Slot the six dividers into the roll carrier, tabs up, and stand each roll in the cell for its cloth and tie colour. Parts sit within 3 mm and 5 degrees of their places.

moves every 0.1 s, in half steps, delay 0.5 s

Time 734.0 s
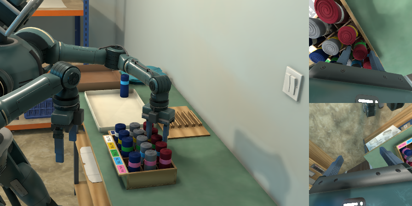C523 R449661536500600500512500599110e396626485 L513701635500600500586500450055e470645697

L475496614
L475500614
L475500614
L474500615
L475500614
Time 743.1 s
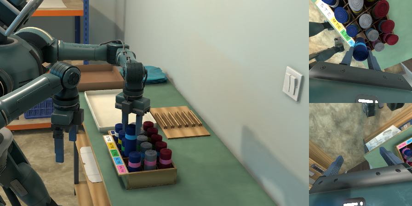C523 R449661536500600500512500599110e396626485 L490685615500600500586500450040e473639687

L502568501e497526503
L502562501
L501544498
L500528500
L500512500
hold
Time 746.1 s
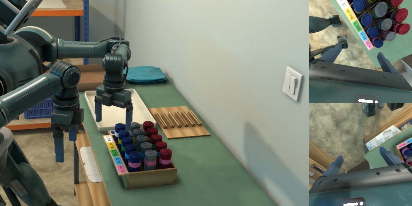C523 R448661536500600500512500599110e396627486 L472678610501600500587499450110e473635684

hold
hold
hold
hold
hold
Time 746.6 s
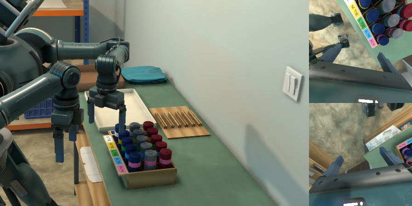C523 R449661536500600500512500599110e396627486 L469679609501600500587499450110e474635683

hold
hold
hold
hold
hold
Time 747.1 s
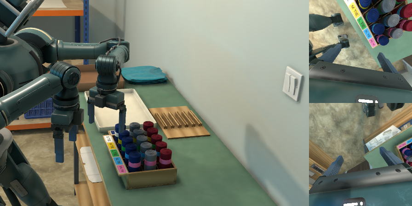C523 R449661536500600500512500599110e396627486 L469679609501600500587499450110e474635683

hold
hold
hold
hold
hold
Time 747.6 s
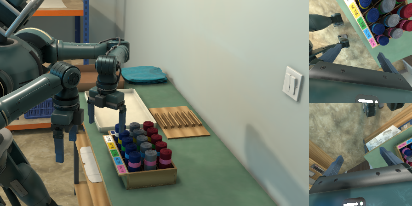C523 R449661536500600500512500599110e396627486 L469679609501600500587499450110e474635683

done
